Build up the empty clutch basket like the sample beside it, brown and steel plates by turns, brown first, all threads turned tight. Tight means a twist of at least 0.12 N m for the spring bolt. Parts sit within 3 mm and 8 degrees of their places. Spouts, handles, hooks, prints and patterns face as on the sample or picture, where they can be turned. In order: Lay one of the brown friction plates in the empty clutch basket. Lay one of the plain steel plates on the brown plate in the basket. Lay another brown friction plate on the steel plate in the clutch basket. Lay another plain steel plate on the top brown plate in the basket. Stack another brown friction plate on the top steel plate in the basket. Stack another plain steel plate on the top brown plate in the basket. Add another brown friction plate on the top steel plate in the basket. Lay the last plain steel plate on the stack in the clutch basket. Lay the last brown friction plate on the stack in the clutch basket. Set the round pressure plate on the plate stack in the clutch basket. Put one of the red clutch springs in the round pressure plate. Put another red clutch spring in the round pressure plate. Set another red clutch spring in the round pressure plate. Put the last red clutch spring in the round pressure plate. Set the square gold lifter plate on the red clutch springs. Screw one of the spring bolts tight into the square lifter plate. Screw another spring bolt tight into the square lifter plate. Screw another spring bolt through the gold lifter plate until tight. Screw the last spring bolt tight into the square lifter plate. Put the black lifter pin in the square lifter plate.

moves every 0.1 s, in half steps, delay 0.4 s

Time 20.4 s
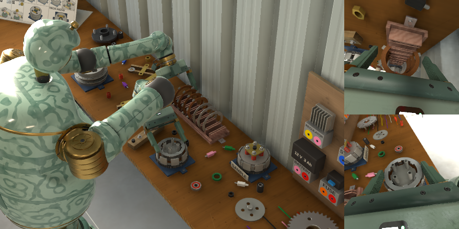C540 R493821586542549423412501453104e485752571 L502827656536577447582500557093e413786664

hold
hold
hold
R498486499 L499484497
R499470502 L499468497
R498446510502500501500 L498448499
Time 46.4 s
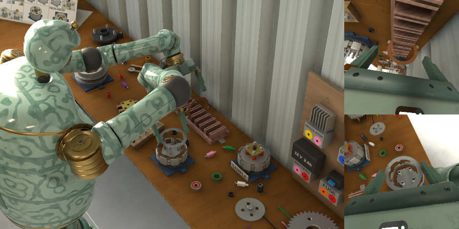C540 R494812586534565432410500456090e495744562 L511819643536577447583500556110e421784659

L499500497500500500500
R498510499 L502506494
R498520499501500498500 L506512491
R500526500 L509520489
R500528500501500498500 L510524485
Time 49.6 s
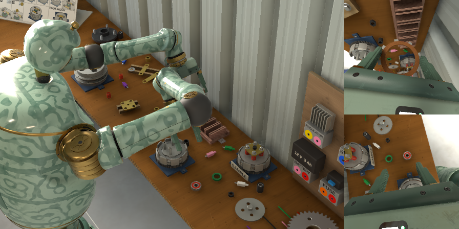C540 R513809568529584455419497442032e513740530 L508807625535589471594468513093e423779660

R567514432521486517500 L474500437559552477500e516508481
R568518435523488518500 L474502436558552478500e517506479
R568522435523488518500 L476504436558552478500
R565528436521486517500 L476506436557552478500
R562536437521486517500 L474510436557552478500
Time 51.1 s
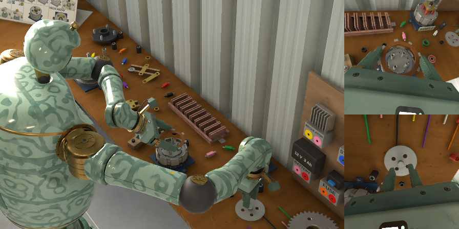C540 R553829531499600500438500421032e510755475 L493815586575564515519500402093e431784647

R503524499 L500528500
R501528498 L500528500498500499500
R500524500 L500524500
R500518500 L498518499
R500508500 L498510499
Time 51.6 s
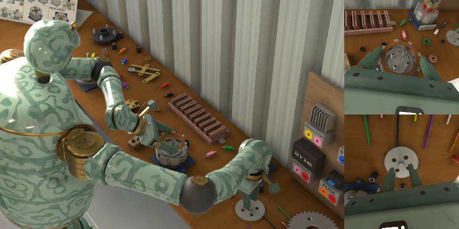C540 R553832531500600500438500421032e510756476 L493819586575564515519500402093e430785647

R498502499
hold
hold
R500498500501500498478 L499498502500500500518
hold
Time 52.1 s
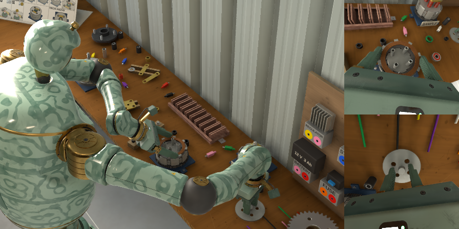C540 R553836531500600500438500421032e510758476 L493823586576564514519499402093e429787647

hold
hold
hold
R498500499500500500494
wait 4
R500484500 L498484499
R500464500 L496466500
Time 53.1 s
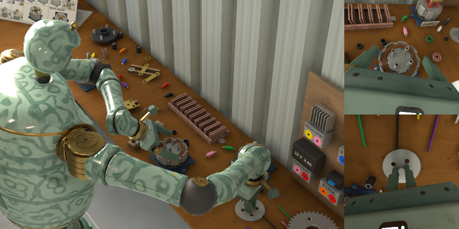C540 R553836530501600501438501421016e510758476 L493823586575564514519499402110e429787648

R496434505 L484442507499498502500
R487414512 L472428521498496506500
R462422534497504501500 L465450555495494513500
R438442557497508501500e504474510 L462482588492492519460
R428454570500510500500e509476521 L462498603491490522460
R424460570499512502500 L460500604490488524460
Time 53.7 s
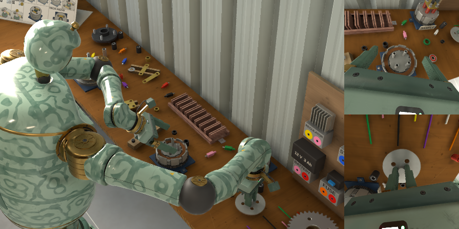C540 R551821532501600501438502422016e509754474 L489810590573567514521498402110e429783650

R422464570499512502500 L457502601490488524460
R421466572501510503500 L454504602490488524500
R420470573501510503500 L450506601490488524500
R420474573500512500500 L447506599491488527500e420480547
R420478573500512500500 L444508596491488527500
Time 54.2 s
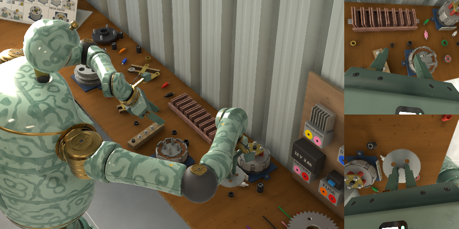C540 R532810551501600500430501429016e512748480 L478810617556582514531495405030e413776669

R420484573501512503500 L441510592490488524500
R420492573501512503500 L434512588490488524500
R420498573500510500500 L429514585490490524500
R422508570500510500500e503504583 L424518579490490524500
R429518564501510503500 L419522573490488524500
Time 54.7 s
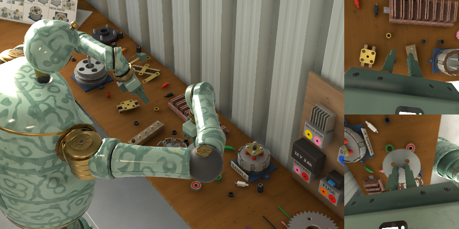C540 R512805569501600500423500436016e516747497 L465812641537592511541495409030e390771682

R452522543501508503500 L416526569492488525500
R476524523 L417532566492490525500
R491516507 L426540560494490521500
L436546552493492517500
L458544535495496511500
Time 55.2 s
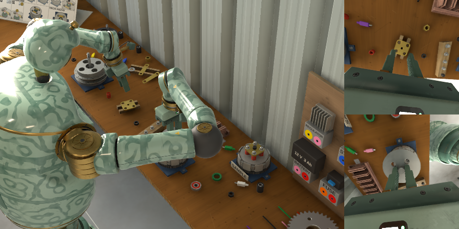C540 R493808587500600499417500444016e516749518 L441819664512599504552497415030e368766685

L481534516500498506500
L494518504
hold
L498500499500500500500
hold
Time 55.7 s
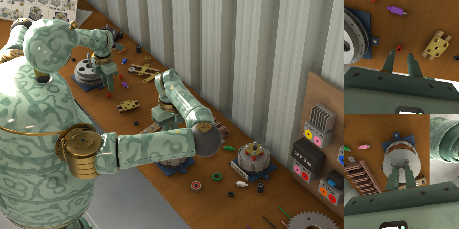C540 R492810587500600500417500444016e516751519 L430829674501600500556500417030e358766684

R500500500
R501508498 L498508499
R499518497501500498500 L497518501
R501524498 L497526501
R500526500503500499500 L497530501
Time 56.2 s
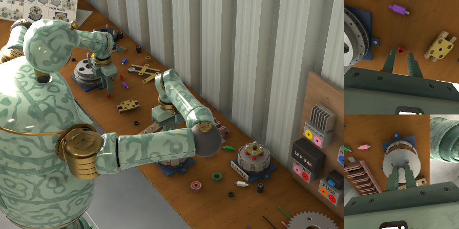C540 R492810587500600500417500444016e516751519 L429830674500600500556500417030e358767684

R498524499 L497526501
R499522497 L498520499500500500500
R500524500
R500528500 L500502500
R498524499
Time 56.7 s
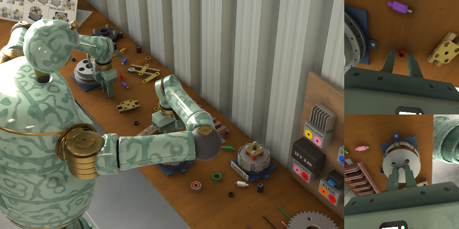C540 R492816587501600501417501444016e516755518 L429836674500600500556500417030e358769683

R498516499
R500508500
hold
hold
R498498499500500500510 L498500499500500500480
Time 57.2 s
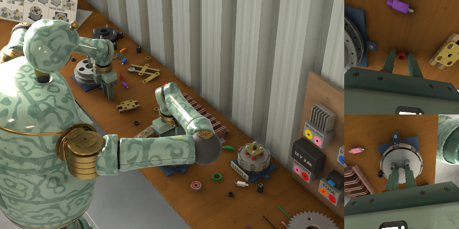C540 R493823587501600501417501444016e516759519 L429838674500600500556500417030e358770683

hold
hold
hold
hold
L500498500500500500495
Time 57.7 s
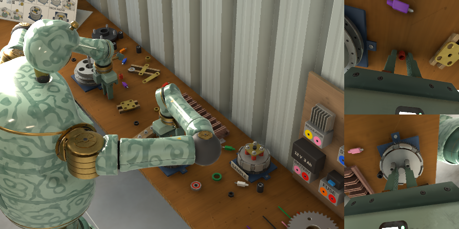C540 R493823587501600501417501444026e516759519 L429838674500600500556500417015e358770683

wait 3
R501484498 L499484497
R501468498 L499466497
R502444496 L502438494500498500500
R505432487 L509420484500496500500
R519448454 L528428462500490500500
R532474420500500500503 L548446435499484502500
R541490404 L560460421499480502500
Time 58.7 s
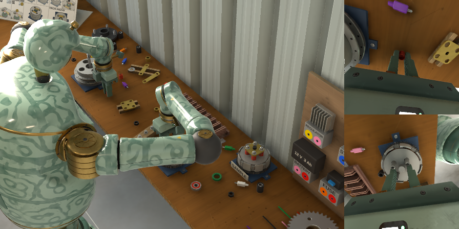C540 R493819587501600501417501444026e516755518 L429833674500600500556500417015e358767684

R542496403497500501500 L562466417500478500500
R539500404 L561470419498478499500
R540502402 L561470419498478499500
R542504403 L562472417500476500500
R542506403 L563474415500476500500
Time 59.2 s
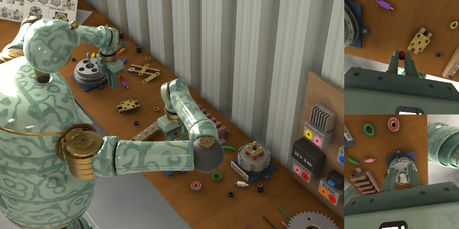C540 R500809570501600501417501444029e516750496 L440817660500600500567500426015e375764685

R540510402 L563476415499478497500
R539512404 L562478417499478497500
R541516404 L563480415498478499500
R540522406 L563484415500478500500
R538528407 L563490415501476498500
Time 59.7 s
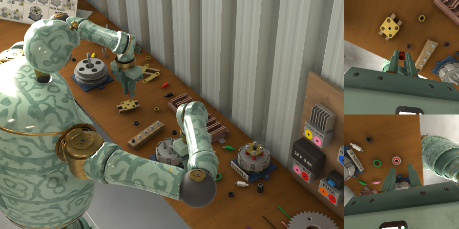C540 R513811541500600501417500444029e506751468 L459809635500600500583500443015e402758679

R539532410 L563494415499476497500
R535542419 L564498416498478499500
R527550433 L564504416498478499500
R517546457 L563512420499478497500
R508532481 L555518429499480497500
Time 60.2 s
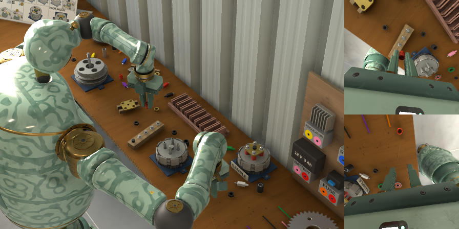C540 R524817515500600501417500444029e491753450 L476806612500600501593501463015e426751663

R500516494 L537522452499486497500
R498504499 L521522476499492497500
L507514492
R499498502
hold
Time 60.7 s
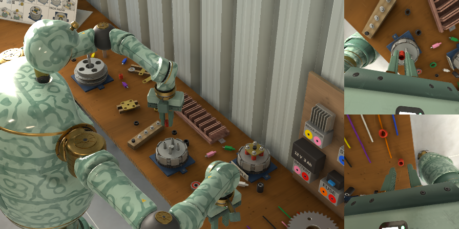C540 R528828505500600500417500444029e488754447 L491809592499600501598501481015e440752644

hold
R501508498 L500508500
R503518499 L500520500
R503526499 L500526500499500502500
R503528499 L497526501
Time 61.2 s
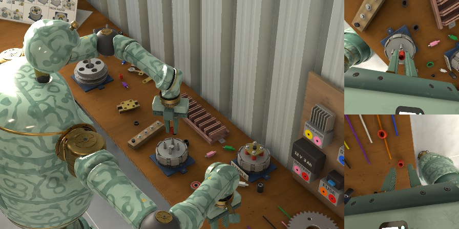C540 R528828505500600500417500444029e488754447 L492811591500600500598500482015e441753642

R500526500 L497522501
R498520499 L498520499
R498510499 L500524500
R500502500 L500528500
L500522500
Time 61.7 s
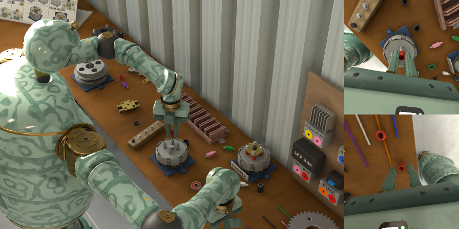C540 R529834505500600500417500444029e489755449 L492817592499600500598501482015e441757642

L498516499
hold
hold
hold
R500498500500500500480 L500498500500500500511
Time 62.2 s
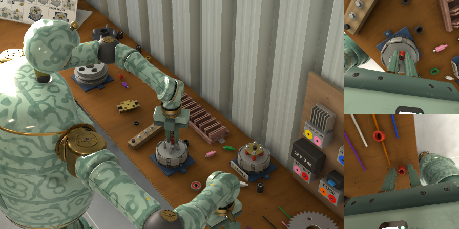C540 R529836505500600500417500444029e490755449 L492824591499600500598501482015e440762642

hold
hold
hold
hold
R498500499500500500495
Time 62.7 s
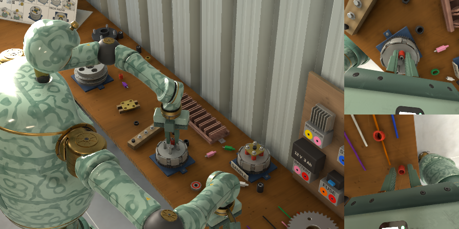C540 R529836505500600500417500444015e490755449 L492824591499600499598501482026e440762642

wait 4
R500486500 L497486501
R499468502 L497470501
R498442504500498500500 L494446509500496500500
R494426510500490500500 L489434521500488500500
R481428536500468500500 L474452552500476500500
R469440561500446500500 L461480579500464500503
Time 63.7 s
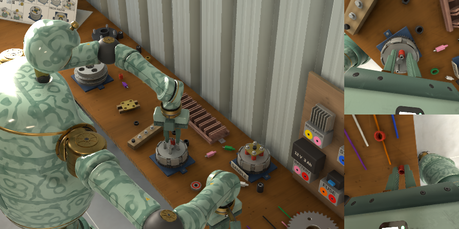C540 R529833505500600500417500444015e489755448 L492821592499600500598501482026e440760642

R461452579500434500500 L455496594500458500500
R459462585500428500500 L454498596500456500500
R459466585500424500500 L455498594499454502500
R456468586501422503500e552488562 L455500594499454502500
R456472588501424503500 L455502594500456500500
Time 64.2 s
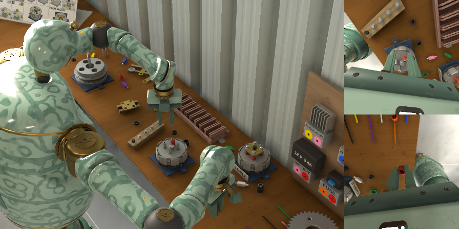C540 R523816517500600500442500418015e492753451 L485811607500600500600500507029e432751657

R458472587502424501500 L455502594500456500500
R456476586502422501500 L455502594500456500500
R456480588502422501500 L455504594501456503500
R455484590502422501500 L453506593501458503500
R457488590502420501500 L456506592500458500500
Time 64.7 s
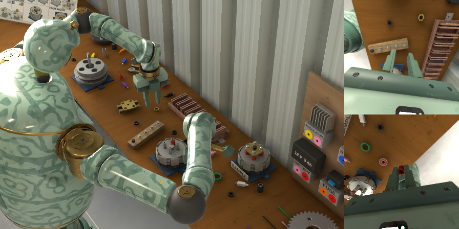C540 R512807540500600500511500401015e506751468 L473811633500600499588500547029e413748674

R457496590502420501500e525484603 L456506592500456500500
R455504590502422501500e518482600 L456508592500456500500
R459512585502426501500e509492599 L456512592502456501500
R464518574502434501500 L456514592502458501500
R476522549502456501500 L456518592500458500500
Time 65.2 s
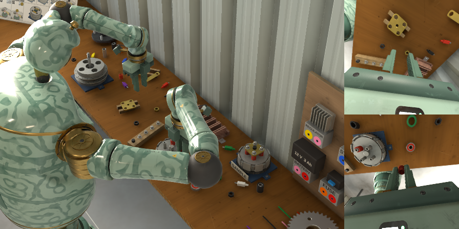C540 R500804565500600499577500436015e516747494 L461813658500600499561501579029e393748683

R488522525502478501500 L457518590500458500500
R494514509503492499500 L457522589502458501500
L458530587502458501500
L461538579500462500500
L468542569501468498500
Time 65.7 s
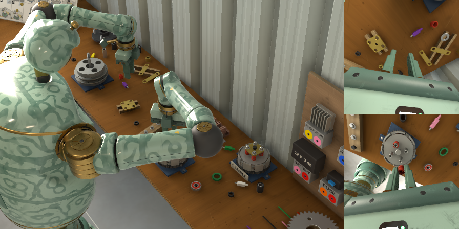C540 R492809581500600499598500480015e517747514 L449817684500600499525501597029e377750686

L478540543503480499500
L490530520502490501500
L498516506
hold
hold
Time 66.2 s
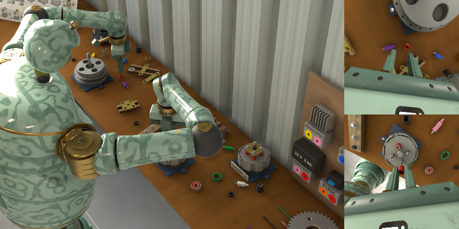C540 R491809582500600500598500481015e517747514 L440828703500600500494500600029e371755686

hold
hold
R501510498 L498508499
R499520497 L497518501
R498524499 L498526504
R498524499 L499528502
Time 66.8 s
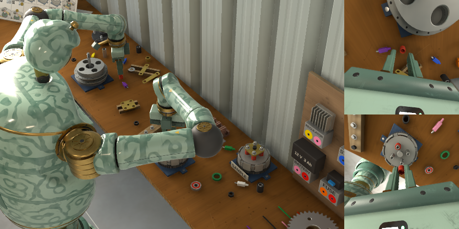C540 R491809582500600500598500481015e517747514 L439830704500600500492500600029e372756686

R498522499501500498500 L497524501
R501520498 L498520499
R500522500 L500510500
R500528500
R498524499
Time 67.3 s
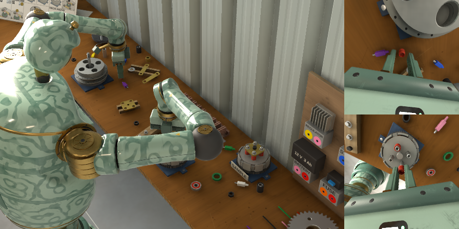C540 R491816581501600500598499481015e517750514 L439837704499600500492500600029e373759686

R498516499
hold
hold
R501500498500500500511 L498500499500500500481
hold
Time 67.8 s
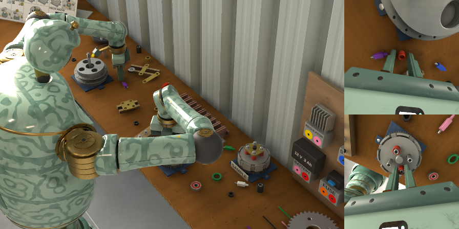C540 R491822582501600500598499481015e517754515 L439838704500600500492500600029e373759686

hold
R498498499
hold
L500498500500500500495
hold
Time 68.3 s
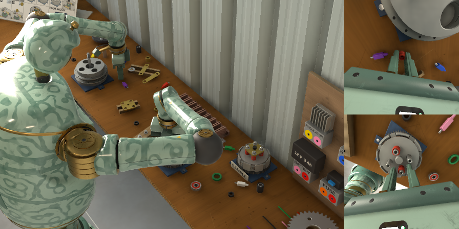C540 R491822581501600500598499481026e517754515 L439838704500600500492500600015e373760686

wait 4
R500484500 L499484497
R501466498500502500500 L499466497
R505446489500510500500 L500440494
R514436476500526500500 L505422483500502500500e493462501
R530454447500556500500 L517430453500504500500
R545482421500584500503 L528448425500504500500
R552498409500596500500 L535464408500506500500
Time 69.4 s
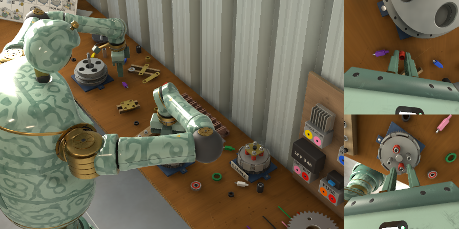C540 R492813580501600500597499475026e517750513 L439829704500600500492500600015e371757686

R552498409498598499500 L537470405499506502500
R551500411497600501500 L537474405497506501500
R551502411498600499500 L537476403498506499500
R552502409498598499500 L537476403498506499500
R552502409498598499500 L537476403500506500500
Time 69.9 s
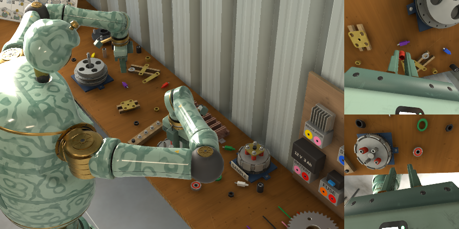C540 R505809558501600500549500413029e515750489 L448817682500600501497499600015e375750686

R552506409498598499500 L537478403500506500500
R551508411498598499500 L537480405500506500500e567474480
R551510411500598500500 L537480405498508499500e569472474
R551512411500598500500 L537482403498508499500e568478471
R551516411498598499500 L538486401498506499500
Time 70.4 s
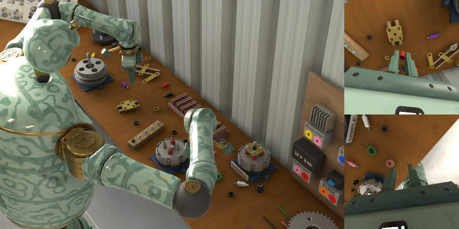C540 R518810536500600500467500406029e504753465 L457811659500600501502499600015e390745683

R551520411498598499500 L537488403500506500500
R551526411498598499500 L539488404500506500500
R550532415499594497500 L538492401498506499500
R545542421499586497500 L538496401498506499500
R538548433498572499500 L537500403498506499500
